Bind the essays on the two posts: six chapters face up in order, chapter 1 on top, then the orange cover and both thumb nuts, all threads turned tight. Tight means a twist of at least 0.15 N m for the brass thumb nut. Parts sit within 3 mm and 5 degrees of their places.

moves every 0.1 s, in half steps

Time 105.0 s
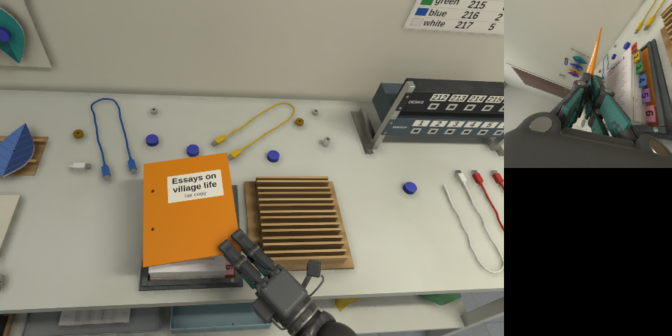C553 R508646314431501573510599508004e624592198

R500564500487514513500
R502546500492508506500
R500534500
R498524500
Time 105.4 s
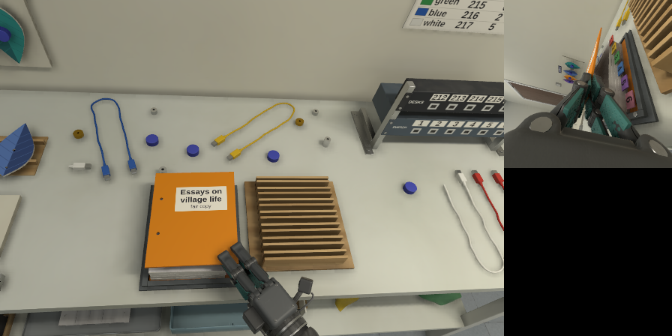C553 R508659314438503579503600499004e624600199

R500514500500500502500
hold
R498500500
hold
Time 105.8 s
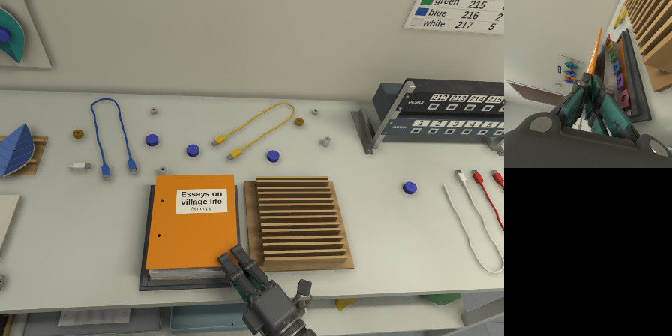C553 R508661314438503579502600498004e623601199

hold
R496502500502500500500
R494504500
R496504502
